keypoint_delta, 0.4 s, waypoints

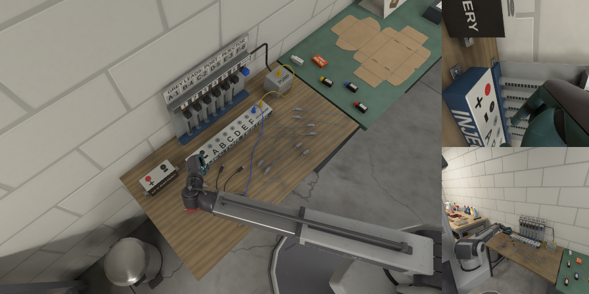R -90 1057 425, 54 65 53, -64 -8 76, 11, tips 15 26 122, 15 69 123, 6 36 86, -8 31 78, -18 32 70. Base. Camera 1949, -2 90 43, 100 2 0

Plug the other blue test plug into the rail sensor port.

R520473490431566443439558459t500499500i500500500m500500500r500500499l500500500 B500500500
